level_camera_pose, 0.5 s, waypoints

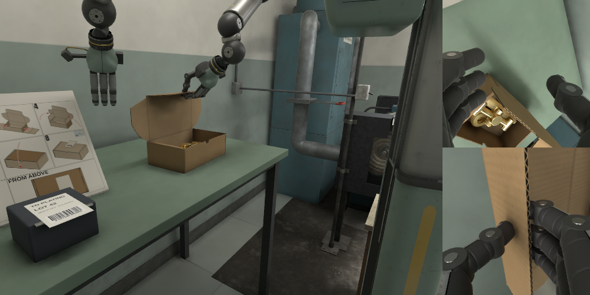R -123 88 1032, -69 59 42, 50 81 -31, 0, tips 0 -10 144, 23 6 146, 0 6 147, -23 6 146. L -346 79 834, -21 88 43, -30 -48 83, 59, tips 0 39 145, 23 -38 147, 0 -37 147, -23 -38 147. Base. Camera 336, 1 28 96, 100 -2 0
R469522508431559542550581469000t500500500i500500500m500500500r500500500 L414520458479588543470452583059t500500500i500500500m500500500r500500500 B500500500

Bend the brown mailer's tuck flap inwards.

R469524508430558542549582470000t500520490i500490495m500487493r500490495 L414519458479588543470452583060
